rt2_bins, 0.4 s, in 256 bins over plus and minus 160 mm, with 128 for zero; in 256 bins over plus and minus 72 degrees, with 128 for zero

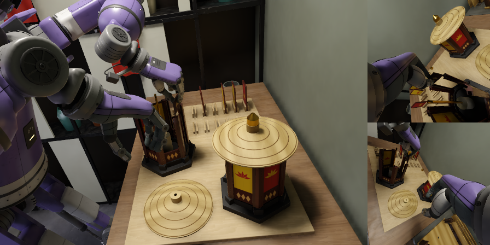R 388 -200 285, 0 0 -100, 77 64 0, 34, tips 15 22 124, 21 72 125, 4 71 125, -12 72 122. L 441 79 229, 10 29 -95, -99 15 -6, 0, tips 15 -41 124, 16 -56 125, 7 -45 63, -10 -43 56. Base. Camera 513 -567 564, -8 84 -54, 99 0 -15

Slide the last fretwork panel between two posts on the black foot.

0 128 128 128 128 128 128 163 128 128 128 128 128 128 128 128 128 128 128 128 128 130 121 128 128 128 254 128 128 128 128 128 128 128 128 128 128 128 128 128 128 128
